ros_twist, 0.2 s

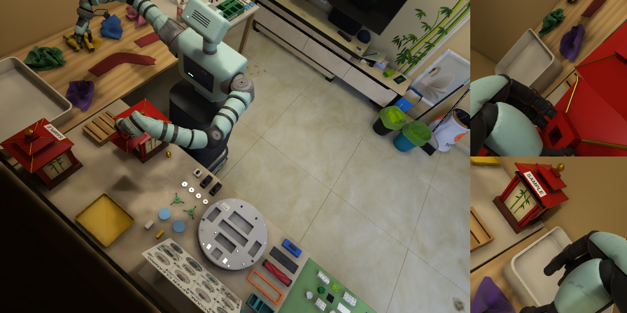R 364 -462 347, -1 0 -100, 98 20 -1, 27, tips 13 12 104, 13 67 105, 5 37 62. L 558 3 311, -2 1 -100, -4 100 1, 31, tips 13 -15 103, 18 -59 106, 1 -59 108. Base. Camera 930 572 1320, -51 -15 -85, -59 78 22

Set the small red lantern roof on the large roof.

right_twist: {linear: {x: -0.019, y: 0.009, z: 0.008}, angular: {x: -0.01, y: -0.02, z: 0.00}}
right_gripper: {position: 0.027}
right_thumb: {thumb_x: 0.000, thumb_y: 0.000, thumb_z: 0.000}
right_index: {index_x: 0.000, index_y: 0.000, index_z: 0.000}
right_middle: {middle_x: 0.000, middle_y: 0.000, middle_z: 0.000}
left_twist: {linear: {x: -0.017, y: 0.007, z: 0.009}, angular: {x: 0.00, y: -0.02, z: 0.00}}
left_gripper: {position: 0.016}
left_thumb: {thumb_x: 0.000, thumb_y: 0.000, thumb_z: 0.000}
left_index: {index_x: 0.000, index_y: 0.000, index_z: 0.000}
left_middle: {middle_x: 0.000, middle_y: 0.000, middle_z: 0.000}
cmd_vel: {linear: {x: 0.000, y: 0.000}, angular: {z: 0.00}}
